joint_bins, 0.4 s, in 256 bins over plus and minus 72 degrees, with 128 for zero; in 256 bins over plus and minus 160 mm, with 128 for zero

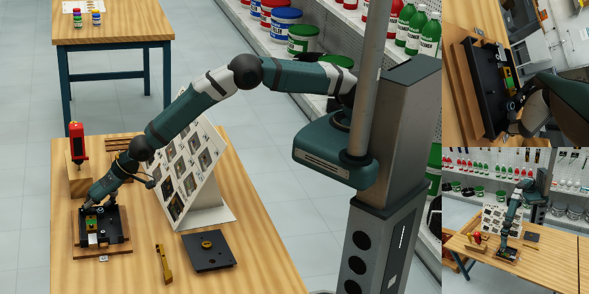R joints -55 71 61 5 -34, 495 611 40, 37 -5 -93, 15 99 1, 14, tips 17 26 107, 17 68 108, 6 43 74. Torso joints 695. Base. Camera -753 1470 1080, 59 -65 -48, -73 -69 3

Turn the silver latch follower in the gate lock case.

127 127 132 121 117 38 128 128 128 128 128 128 128 128 128 128 128 128 128
